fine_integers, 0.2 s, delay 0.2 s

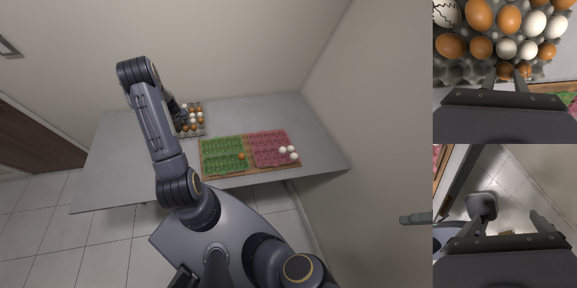R 326 -396 1156, 0 0 -100, 0 -100 0, 110. L 383 529 862, 16 -16 -97, 68 -70 23, 38. Base. Head 35 58. Camera 28 41 1567, 43 30 -85, 57 -82 0
32608,-39607,115609,-31409,-2,32,11000,38321,52933,86205,27084,11039,1264,3766,0,0,0,6113,10131

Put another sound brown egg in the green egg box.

32606,-39617,115608,-31403,-4,10,11000,38296,52262,92295,27275,10502,1174,3529,4,4,1,6103,10130
